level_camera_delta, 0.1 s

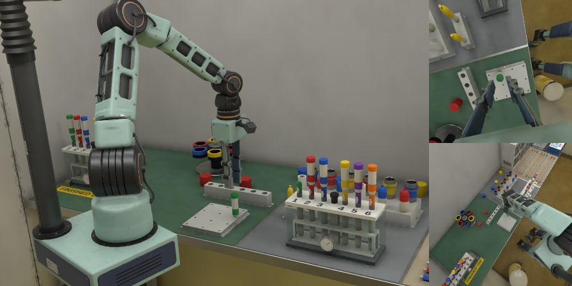R 4 643 1563, -1 100 -1, -52 -2 -85, 32. Base. Camera 1640, -2 32 95, 100 7 0

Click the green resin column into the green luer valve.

R499515500501500500500 B500500500
